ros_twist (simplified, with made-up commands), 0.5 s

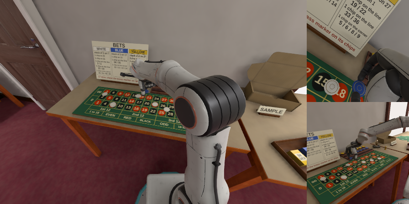R 681 205 51, 2 1 -100, 97 -23 2, 18, tips 24 38 155, 24 93 156, 9 62 94, -14 59 83, -30 58 76. Base. Camera 24 156 565, 73 -1 -69, -2 -100 0

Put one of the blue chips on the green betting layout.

twist: {linear: {x: -0.119, y: 0.081, z: -0.046}, angular: {x: 0.00, y: 0.00, z: -0.15}}
gripper: {position: 0.003}
thumb: {thumb_x: 0.000, thumb_y: 0.000, thumb_z: 0.000}
index: {index_x: 0.000, index_y: 0.000, index_z: 0.000}
middle: {middle_x: 0.000, middle_y: 0.000, middle_z: 0.000}
ring: {ring_x: 0.000, ring_y: 0.000, ring_z: 0.000}
little: {little_x: 0.000, little_y: 0.000, little_z: 0.000}
cmd_vel: {linear: {x: 0.000, y: 0.000}, angular: {z: 0.000}}
